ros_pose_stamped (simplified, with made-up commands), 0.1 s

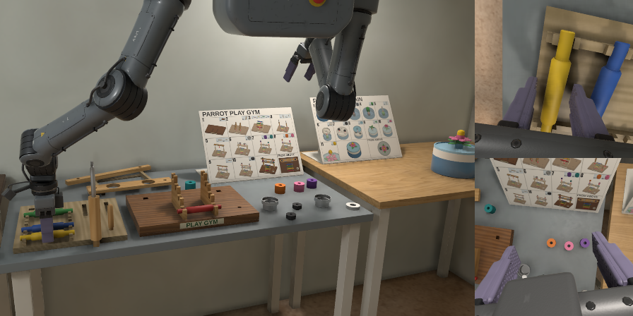R 408 -257 435, 47 17 -87, 34 -94 0, 94. L 151 591 37, 0 0 -100, 100 4 0, 42. Base. Camera -1145 481 615, 91 -30 -28, -31 -95 3
right_pose: {position: {x: 0.4084, y: -0.2567, z: 0.4349}, orientation: {x: -0.951, y: -0.168, z: -0.255, w: 0.044}}
right_gripper: {position: 0.0940}
left_pose: {position: {x: 0.1505, y: 0.5911, z: 0.0371}, orientation: {x: -0.692, y: -0.722, z: -0.001, w: 0.001}}
left_gripper: {position: 0.0424}
base: {forward: 0.0000, left: 0.0000, turn_left: 0.000}

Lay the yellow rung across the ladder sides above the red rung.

right_pose: {position: {x: 0.4085, y: -0.2567, z: 0.4349}, orientation: {x: -0.951, y: -0.168, z: -0.255, w: 0.044}}
left_pose: {position: {x: 0.1506, y: 0.5913, z: 0.0369}, orientation: {x: -0.692, y: -0.722, z: -0.001, w: 0.001}}
left_gripper: {position: 0.0024}
base: {forward: 0.0000, left: -0.0001, turn_left: 0.000}
